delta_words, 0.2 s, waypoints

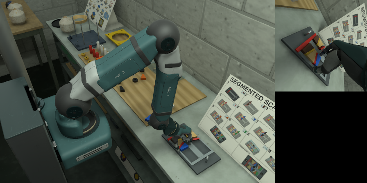R 192 901 673, 16 96 -22, 83 -1 55, 33, tips 15 14 124, 15 80 126, 7 44 70. Base. Camera 939, -1 65 76, 100 2 0

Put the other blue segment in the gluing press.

R up 3 tipaway 0t500500500i500501500m500500504 B500500500
